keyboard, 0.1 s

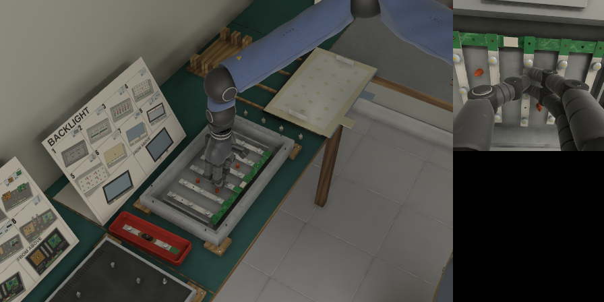R -13 1264 1059, -1 100 -2, -54 -2 -84, 0, tips 0 -9 176, 15 8 178, -15 8 178. Base. Camera 1304, 0 74 68, 100 0 0

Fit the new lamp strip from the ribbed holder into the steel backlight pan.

> f1
